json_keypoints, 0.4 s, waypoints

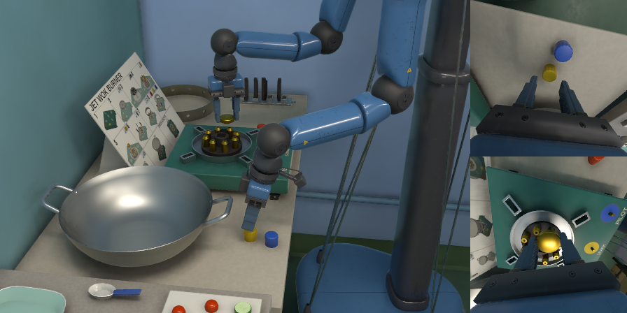R 469 -54 146, 0 0 -100, -97 -24 1, 44. L 405 337 59, 24 -4 -97, 15 99 0, 45. Base. Camera 409 1467 866, 2 -87 -49, -100 -1 -2
{"right": {"points": [469.4, -53.0, 266.0, 499.9, -45.9, 145.9, 437.6, -61.1, 146.2]}, "left": {"points": [376.4, 341.9, 175.7, 409.5, 369.4, 59.1, 400.0, 305.4, 59.2]}, "base": [0.0, 0.0, 0.000]}

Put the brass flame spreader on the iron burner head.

{"right": {"points": [485.0, -14.6, 253.4, 511.4, -7.6, 133.4, 458.5, -21.0, 133.4]}, "left": {"points": [376.2, 342.0, 175.7, 409.4, 369.4, 59.1, 399.9, 305.4, 59.2]}, "base": [-0.1, 0.0, 0.000]}
